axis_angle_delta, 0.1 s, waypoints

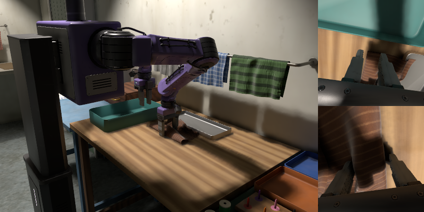R 429 -35 16, 0 0 -100, -100 1 0, 70. L 413 125 122, 0 0 -100, 100 -1 0, 31. Base. Camera -330 -939 536, 58 75 -32, 79 -62 -1

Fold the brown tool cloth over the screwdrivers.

right position: -0.4 0.0 0.0; rotation: 0.89 -0.28 0.37 0.4; gripper: 6.5
left position: 0.1 0.0 0.0; rotation: -0.43 0.90 -0.12 0.3
base: 0.0 0.0 0.0
